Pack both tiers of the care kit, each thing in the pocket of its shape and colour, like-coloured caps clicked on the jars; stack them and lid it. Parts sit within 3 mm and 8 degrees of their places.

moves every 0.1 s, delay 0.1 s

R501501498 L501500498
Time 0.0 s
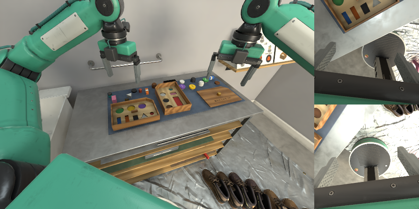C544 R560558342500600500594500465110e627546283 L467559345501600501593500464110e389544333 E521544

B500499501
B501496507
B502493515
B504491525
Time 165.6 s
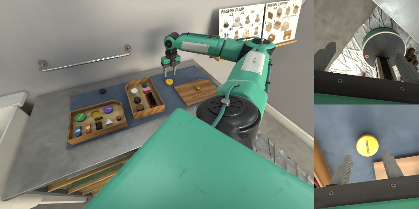C550 R515619413500600500593500537054e589556360 L369555234500600501565500576110e356544150 E450550

R499501499
hold
R499500499
hold
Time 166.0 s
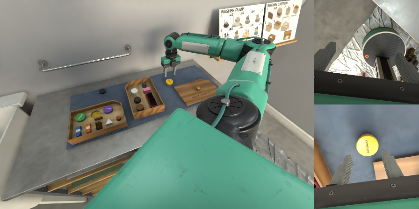C550 R516619412500600500593500537054e589556360 L369555233500600501565500576110e356544150 E450550

hold
R499505500500500500514
R499510500
R500513500
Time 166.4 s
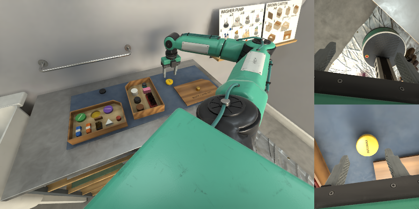C550 R516620412500600500593500537068e590556360 L369555234500600501565500576110e356544150 E450550

R499514500
R499515500500499500500
R499516500
R499517500
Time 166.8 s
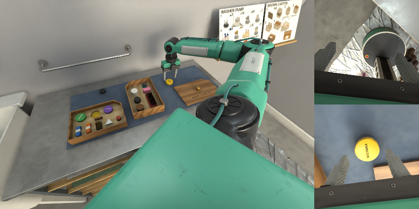C550 R516626412500600500592500538068e589557360 L369555234500600501565500576110e356544150 E450550

R499519500
R499517500
R499512500
R499507500
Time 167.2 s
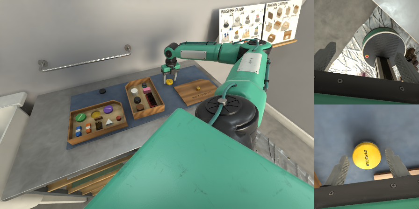C550 R516633412500600500592500538068e588558360 L369555233500600501565500576110e356544150 E450550

hold
hold
hold
R498501500500500500471
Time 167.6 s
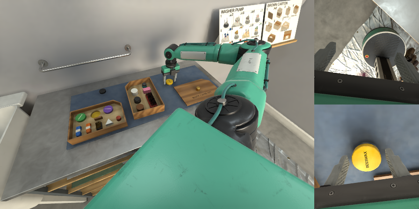C550 R516634413500600500592500538068e588558360 L369555233500600501565500576110e356544150 E450550

hold
hold
hold
hold
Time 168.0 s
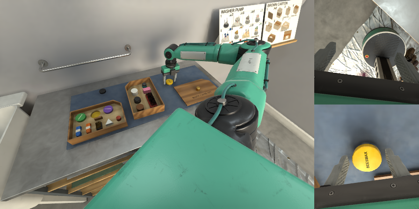C550 R516634413499600500592501538068e588558360 L369555233500600501565500576110e356544150 E450550

hold
hold
hold
R499496500
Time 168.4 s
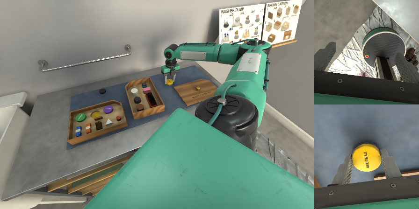C550 R516634413499600500592501538050e588558360 L369555233500600501565500576110e356544150 E450550

R498489499
R494478497
R488465493
R478463487
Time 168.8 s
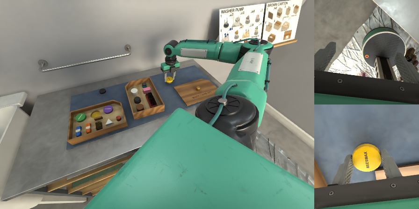C550 R514624411499600500592501538050e589557360 L369555233500600501565500576110e356544149 E450550

R467472479
R459485474
R456495473e485502510 Le499496505
R455500472e482501511
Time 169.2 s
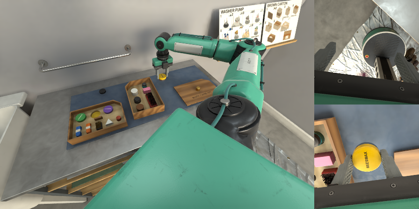C550 R498615401500600500592500538050e582559365 L369555234500600501565500576110e356544150 E450550

R455500471
R455502470
R454501471
R455501472
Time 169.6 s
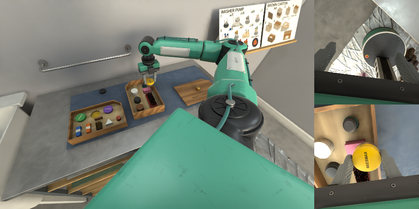C550 R479615388500600500592500538050e568562371 L369555234500600501565500576110e356544150 E450550

R455501471e473504510
R455501471e469501510
R455501471e468504508
R455501471e466505507
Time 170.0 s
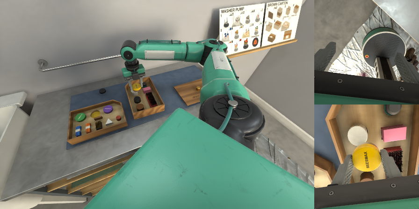C550 R460615375500600500592500538050e551565376 L369555233500600501565500576110e356543150 E450550

R455502471
R455502471
R454500472
R455501472
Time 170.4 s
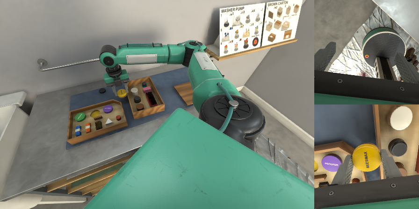C550 R441614362500600500592500538050e530567378 L369554233500600501565500576110e356543150 E450550

R455501471
R455502471e460500495
R455503471e461500493
R457509473e463503491
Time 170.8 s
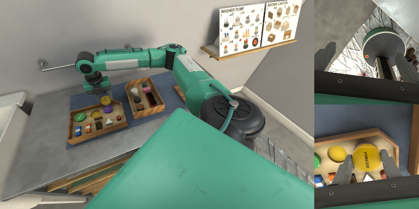C550 R422615349500600500592500538050e508569375 L369555234500600501565500576110e356543150 E450550

R462519476e468508490
R471523482e482509493
R485522490e495508497
R494516497
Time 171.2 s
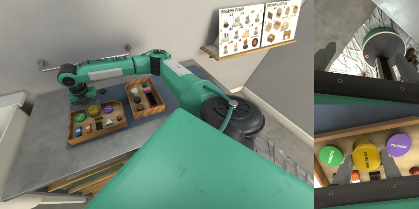C550 R410623341500600500592500538050e496573371 L370555234500600501565500576110e357543150 E450550

R498508500
hold
R499501500
hold
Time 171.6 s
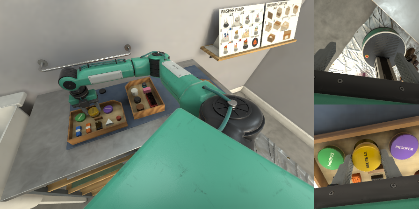C550 R410625341500600500592500538050e496574371 L369555234500600501565500576110e356543150 E450550

hold
hold
hold
R498502501
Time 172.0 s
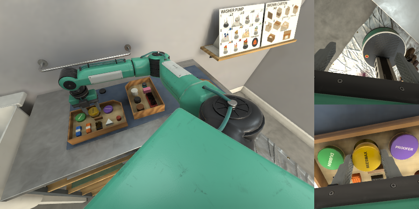C550 R410625341500600500592500538050e496574371 L369555234500600501565500576110e356543150 E450550

R498502502
R498502501
hold
hold
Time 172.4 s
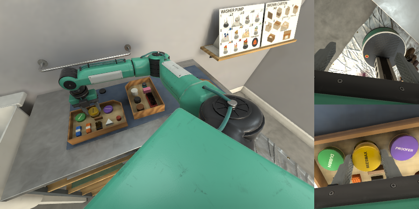C550 R410625341500600500592500538050e496574371 L369555234500600501565500576110e357543150 E450550

R498502500
R498503499
R498505499
R498507500
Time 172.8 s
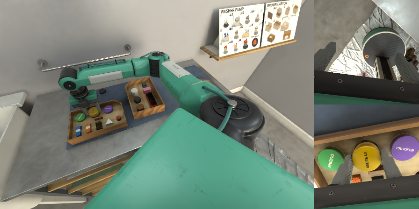C550 R410626341500600500592500538050e496575371 L369555234500600501565500576110e356543150 E450550

R498508500
R499508500
R499509500
R499509500
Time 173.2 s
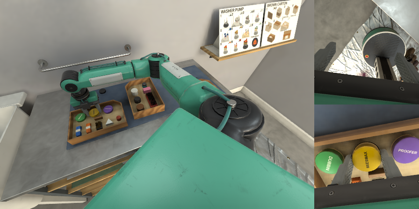C550 R410629341500600500592500538050e496576370 L370555234500600501565500576110e356543150 E450550

hold
hold
hold
R498502500500500500514
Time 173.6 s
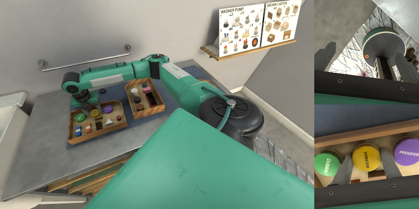C550 R410630341500600500592500538050e496577370 L369555234500600501565500576110e356543150 E450550

R498502500500500500508
hold
hold
R499498501
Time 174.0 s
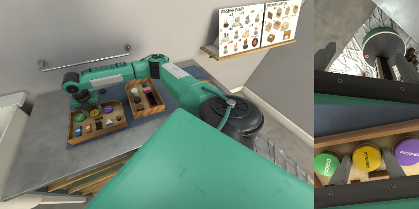C550 R409630341500600500592500538058e496577370 L370555234500600501565500576110e356543150 E450550

R499492501
R498482506501500500500
R496472514
R495471526502500501500
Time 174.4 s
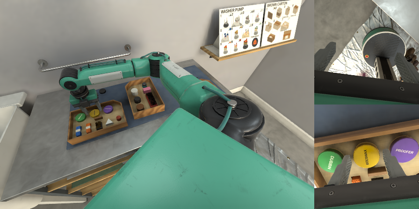C550 R409622344499600501592500538058e496573371 L369555234500600501565500576110e357543150 E450550

R494479537503500501500e511482507
R493488544503500501500e511485506
R492496547504500501500e510489505
R492500549504500502500
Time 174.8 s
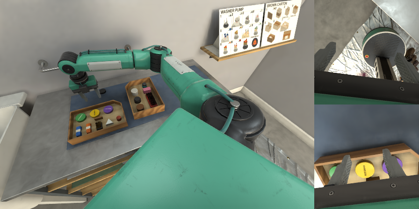C550 R407616362498600505592500538058e497568373 L369555234500600501565500576110e356544150 E450550

R492502549504500502500
R493503548504500501500
R493504545504500501500
R494506537504500501500
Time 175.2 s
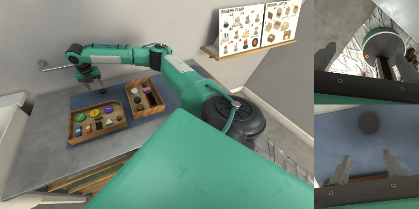C550 R404616383496599510592500538058e497567372 L369555234500600501565500576110e357543150 E450550

R495508524503500501500
R496507512
hold
hold
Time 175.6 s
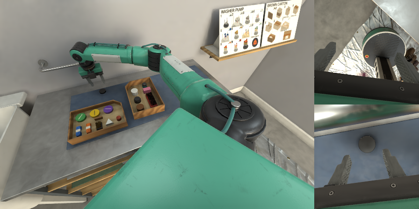C550 R403618390495599513592500538058e496567372 L369555234500600501565500576110e357543150 E450550

hold
R498507501
R498514501
R498522502500499500500e508505502
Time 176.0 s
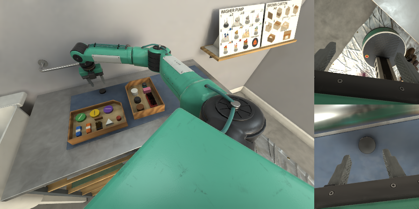C550 R403620390495599513592500538058e496569372 L369555234500600501565500576110e357544150 E450550

R498528503e508506502
R498529503
R498527502
R498521502
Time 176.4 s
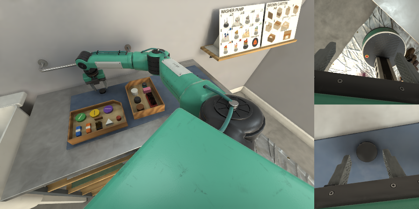C550 R403632391494599513592500539058e495573371 L369555234500600501565500576110e357543150 E450550

R498515502
R498509501
hold
hold
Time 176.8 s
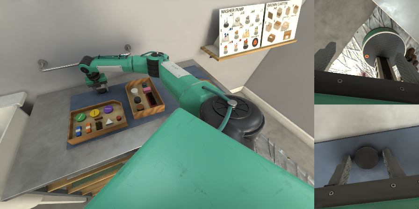C550 R402635391494599513592500539058e495575370 L369555234500600501565500576110e357543150 E450550

hold
hold
R499501500500500500471
hold
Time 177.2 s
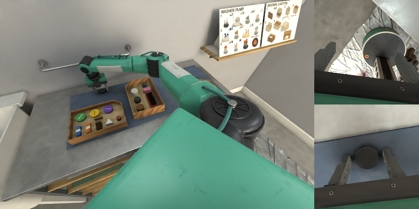C550 R402635391494599513592500539048e495575370 L370555234500600501565500576110e357543150 E450550

hold
hold
R498501500
R498494500
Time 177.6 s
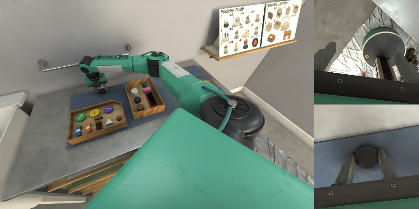C550 R402635391494599513592500539042e495575370 L369555234500600501565500576110e357543150 E450550

R499485499
R504472496
R511463493
R522464489e533481513
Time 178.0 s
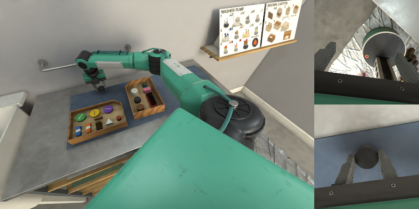C550 R405623390494599513592501539042e499570373 L370555234500600501565500576110e357543150 E450550

R532473485499501499500e542483514
R540485483
R545495482499501499500
R547499482
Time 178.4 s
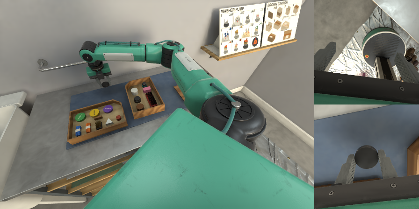C550 R422614383494599513593500538042e516566377 L369554233500600501565500576110e357543150 E450550

R547502481499501499500
R546503481e555494502
R546502482500501499500
R547502482
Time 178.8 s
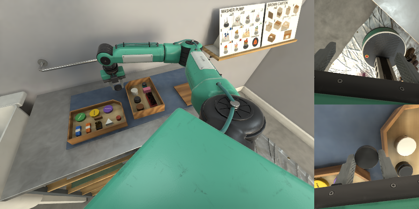C550 R443614375494599514593500537042e536565378 L369554234500600501565500576110e356543150 E450550

R547505482499501499500
R543512483
R538519486499501499500
R524520492
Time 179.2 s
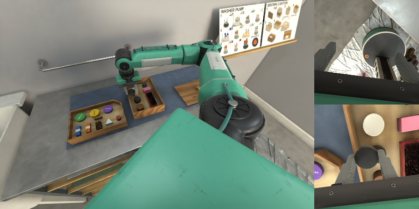C550 R462618368495599513593500536041e554565376 L369554234500600501565500576110e356543150 E450550

R510518497
R501512499500500500500
hold
hold
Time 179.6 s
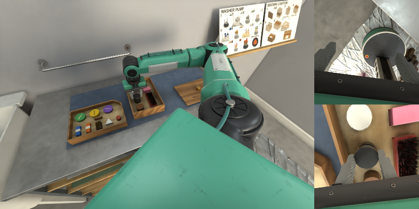C550 R465623367495599513594500535041e557566375 L369555234500600501565500576110e356543150 E450550

hold
hold
R499502500
R499504499
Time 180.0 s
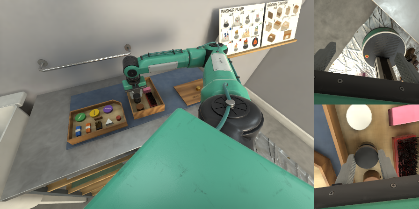C550 R465623367495599513594500535041e557566375 L369555234500600501565500576110e356543150 E450550

R499505499
R498506500
R498507500
R499509500
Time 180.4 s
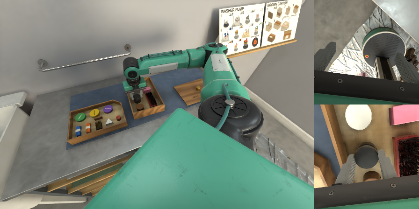C550 R465625367495599513594500535041e557567375 L369554234500600501565500576110e356543150 E450550

R499510500
R499510500
hold
R499507500
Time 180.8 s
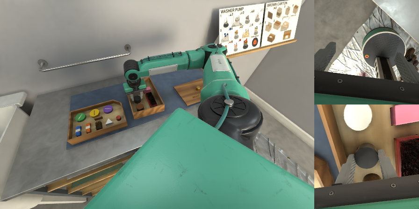C550 R465627368494599514594500535041e557567375 L369555234500600501565500576110e356543150 E450550

hold
hold
R499503500e509493497 Le500490503
R499500500e509490498
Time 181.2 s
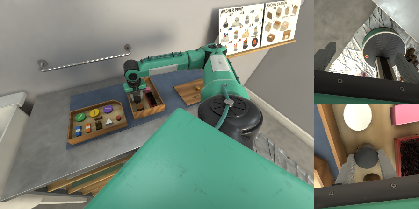C550 R465628367495599513594500535041e557568375 L369556234500600501565500576110e356544150 E450550

R499497500e510492498
R499494500e510497497
Re509497497
hold
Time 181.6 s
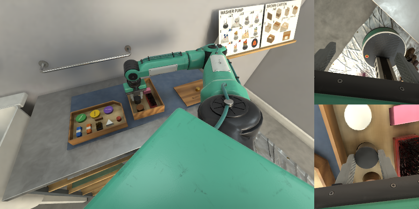C550 R465627367495599513594500535041e557568375 L369557234500600501565500576110e356544149 E450550

hold
hold
R499503500
R499506500
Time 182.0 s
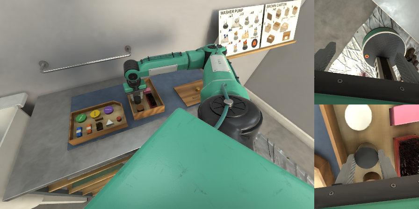C550 R465628367495599513594500535041e557568375 L369557234500600501565500576110e356544149 E450550

R499506500
R498505500
hold
hold
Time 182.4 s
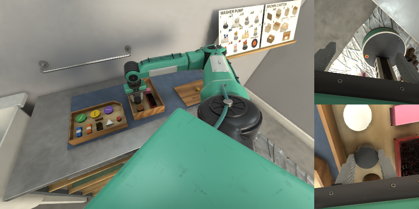C550 R465629367495599513594500535041e557568375 L369557234500600501565500576110e356544149 E450550

hold
R499502500500500500515
R499502500500500500513
hold
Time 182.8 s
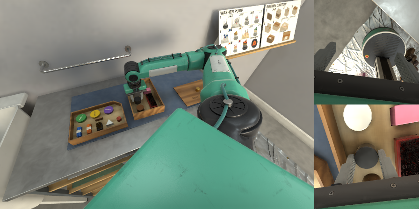C550 R465629367495599513594500535054e557568374 L369557234500600501565500576110e356544149 E450550

hold
R498497500
R499490499500498500500
R500486500499493499500
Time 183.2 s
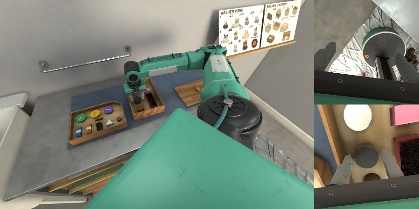C550 R465627367494599513593501536054e557568374 L369557234500600501565500576110e356544149 E450550

R501488501499488499500
R501491502499484499500
R501495502498482499500
R501497503498482499500
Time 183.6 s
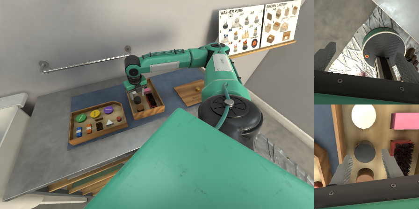C550 R466623368493599510583500556054e560566374 L369557234500600501565500576110e356544149 E450550

R501498503499483499500
R501497503499483499500
R502497503499482498500
R502498503499482498500
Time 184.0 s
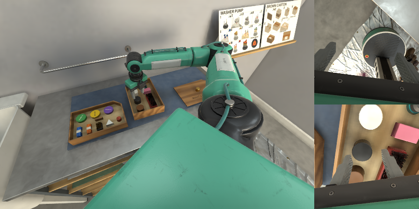C550 R467621369493600506565500576054e562565374 L369557234500600501565500576110e356544149 E450550

R501498503499482498500
R501497503499482499500
R502497503499483499500
R502498503500483498500
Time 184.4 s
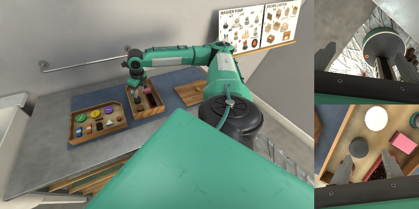C550 R469619370493600503541500591054e563564373 L369557234500600501565500576110e356544149 E450550

R502498504500482498500e511493497
R502498503499482498500e511492497
R502497503499483498500
R501497504500482498500
